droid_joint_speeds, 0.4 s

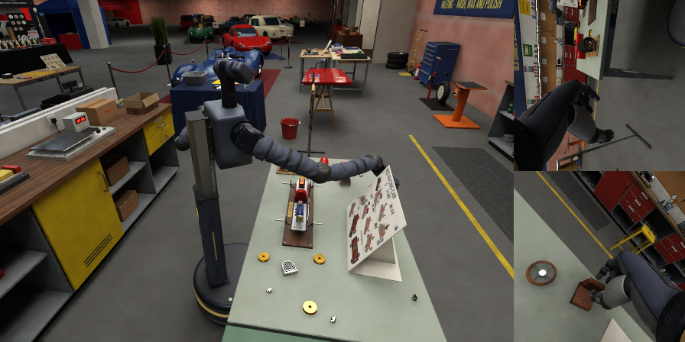R joints 60 29 -48 45 39 -54 25, 747 -360 55, 0 0 -100, 97 -23 0, 13, tips 15 27 124, 15 67 125, 6 43 74, -10 40 66, -21 39 60. L joints -50 17 84 118 104 -92 -112, 146 535 147, 50 30 -81, -50 87 1, 44, tips 15 -6 125, 15 -87 126, 6 -43 74, -10 -40 66, -21 -40 59. Torso joints 759. Base. Camera -273 -1284 892, 29 82 -49, 94 -34 -3

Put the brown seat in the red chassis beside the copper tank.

[0.00, -0.01, 0.00, -0.01, 0.00, 0.01, 0.00, 0.90, -0.001, 0.014, 0.000, 0.001, -0.010, -0.001, 0.000, 0.000, 0.000, 0.000, 0.000, 0.000, 0.000, 0.000, 0.000, 0.00, 0.00, 0.00, 0.00, 0.00, 0.00, 0.00, 0.54, 0.000, 0.000, 0.000, 0.000, 0.000, 0.000, 0.000, 0.000, 0.000, 0.000, 0.000, 0.000, 0.000, 0.000, 0.000, 0.000, 0.000, 0.000, 0.000]
